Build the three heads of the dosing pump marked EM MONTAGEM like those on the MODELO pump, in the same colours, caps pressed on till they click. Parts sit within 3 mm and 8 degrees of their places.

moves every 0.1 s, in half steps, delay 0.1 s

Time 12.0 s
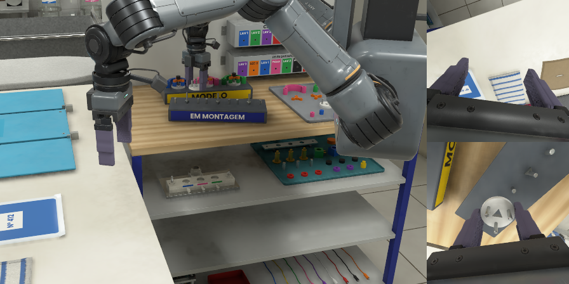C525 R483666724500600500577500436053e555573699 L452620494500600500483500401094e521547528

R469500491500502500500
hold
hold
R500500502
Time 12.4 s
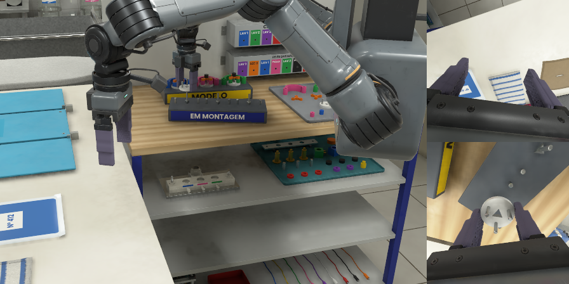C525 R478666722500600500576500435053e547576694 L452620494500600500483500401094e521547528

hold
hold
R500508502
R501522504
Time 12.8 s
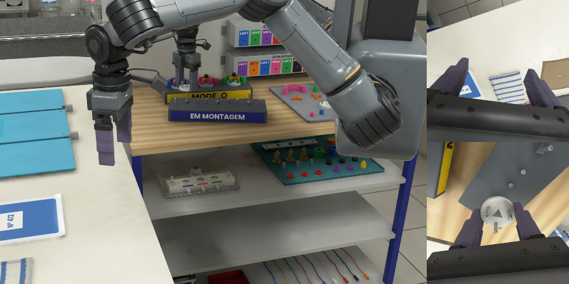C525 R477667722500600500576500435053e547576694 L452620494500600500483500401094e521547528

R500534502
R500542500
R500542500
R500536500
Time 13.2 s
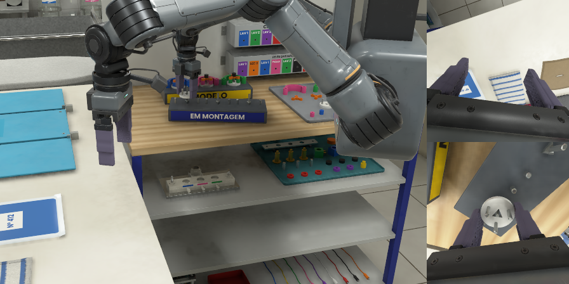C525 R477676722500600500576500435053e546581695 L452620494500600500483500401094e521547528

R500528502
R500520500500500500510
R500512500500500500507
hold
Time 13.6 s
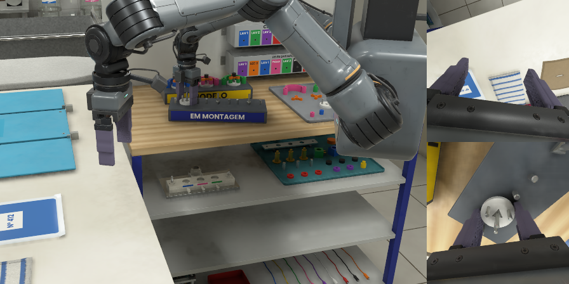C525 R478680722500600500576500435053e545583695 L452620494500600500483500401094e521547528

hold
hold
hold
hold
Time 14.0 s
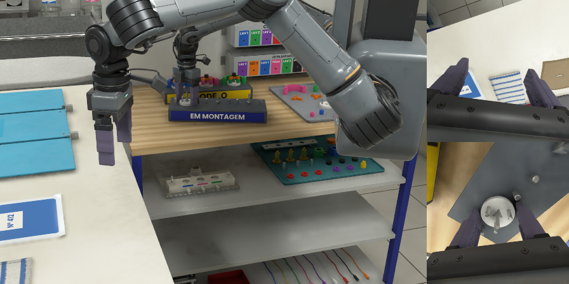C525 R477680722500600500576500435060e545583695 L452620494500600500483500401094e521547528

hold
R500482500
R500460500
R502430500
R513416501
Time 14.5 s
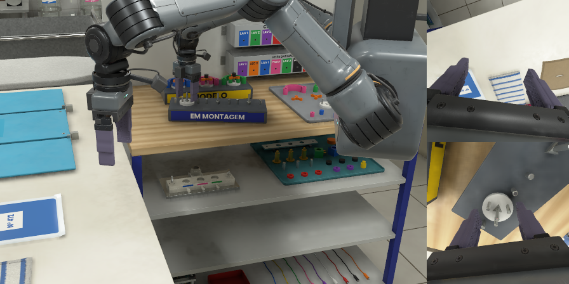C525 R478672722500600500576500435060e546578695 L452620494500600500483500401094e521547528

R550440504
R591480508500500500467
R612502509
R611504507
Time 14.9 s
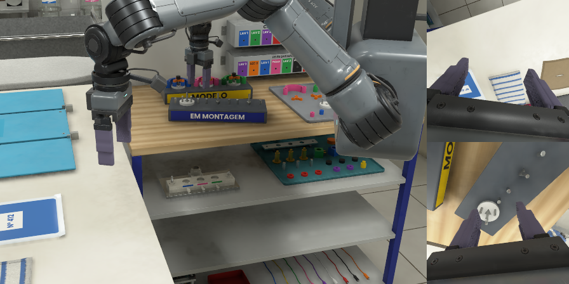C525 R494664724499600501576501435060e564570703 L452620494500600500483500401094e521547528

R609504507
R610504509
R612504509
R611504507e608522526
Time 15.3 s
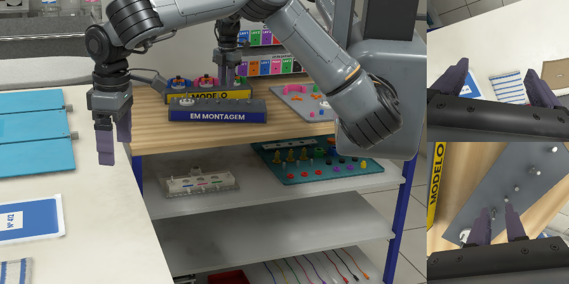C525 R519665725499600500576501435027e589573713 L452620494500600500483500401094e521547528

R603506507e599516514
R595504507e584494497
R597504508e579466480
R605502508e583458468
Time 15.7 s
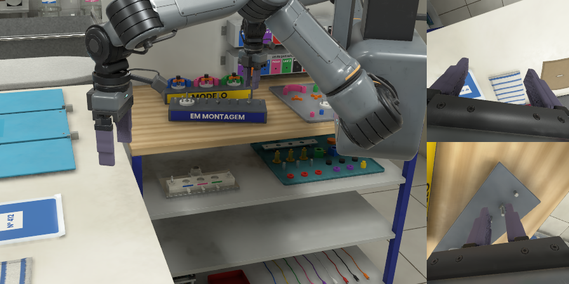C525 R540666727499600500576501435027e610572713 L452620494500600500483500401094e521547528

R612508509e587468467
R614514508e584478466
R610520509
R607526508
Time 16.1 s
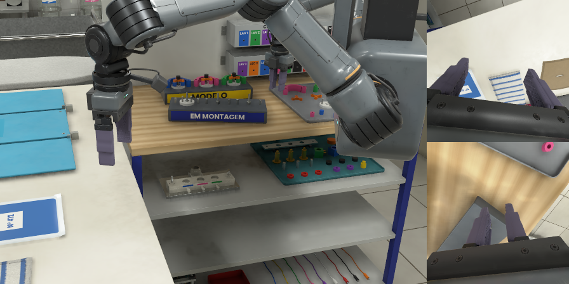C525 R565669728499600500576501435027e628566705 L452620494500600500483500401094e521547528

R607530508
R607534508
R605536508
R605536508
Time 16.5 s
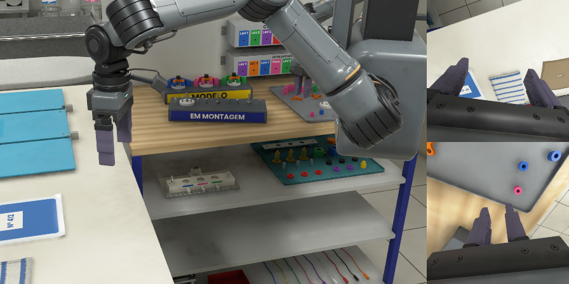C525 R585675730499600500576501435027e637563698 L452620494500600500483500401094e521547528

R588530506
R561520505
R533512502
R513504501
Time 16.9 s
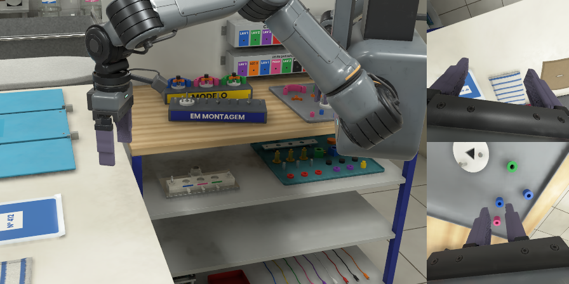C525 R603681731499600500576501435027e644561692 L452620494500600500483500401094e521547528

hold
hold
R500502500
R500514500
R498524500
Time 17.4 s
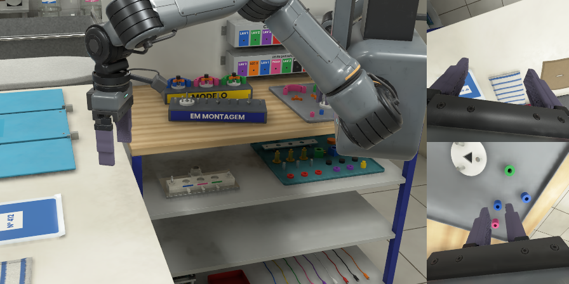C525 R603682731500600500576501435027e644562693 L452620494500600500483500401094e521547528

R498532500
R498534500
R500528502
R500520500
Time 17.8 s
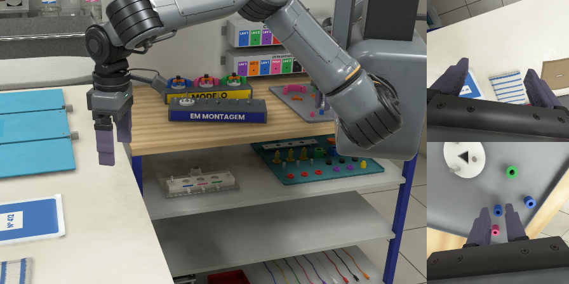C525 R603689731500600500576500435027e643565697 L452620494500600500483500401094e521547528

R500510500
R500504500
hold
R500500500500500500485
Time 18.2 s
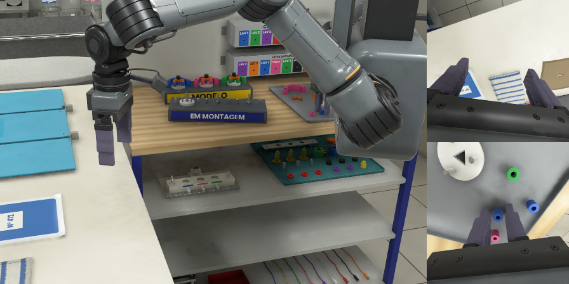C525 R603691731500600500576500435027e642566697 L452620494500600500483500401094e521547528

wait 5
R500500500500500500496
hold
hold
R500482500
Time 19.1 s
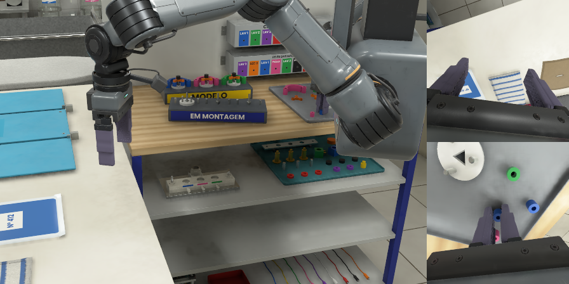C525 R603691731500600500576500435015e642566697 L452620494500600500483500401094e521547528

R496460499
R481438499500502500500
R460424498498504500500
R431436495498506499500
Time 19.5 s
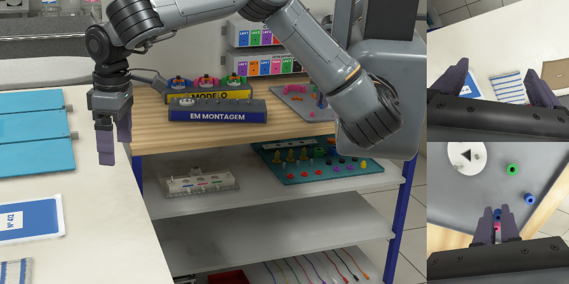C525 R600680731499600501575501434015e643560693 L452620494500600500483500401094e521547528

R407458491500508498500
R396468490500508500500
R395470492500508500500
R395474492500510500500
